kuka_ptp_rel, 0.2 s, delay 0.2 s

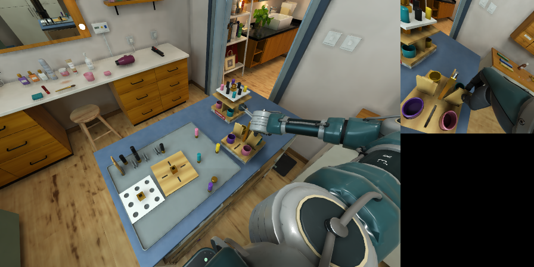R joints 95 105 -122 113 33 -73 121, 348 -588 154, 13 -8 -99, -2 -100 7, 0, tips 15 37 123, 17 52 125, 6 45 63, -11 43 56, -22 42 51. Torso joints 856. Base. Head -39 48. Camera 155 -57 715, 50 -42 -76, -63 -78 1

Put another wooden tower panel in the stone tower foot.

PTP_REL {A1 -0.18, A2 0.00, A3 -0.17, A4 0.08, A5 -0.44, A6 0.40, A7 0.07}
GRIP(0.3)
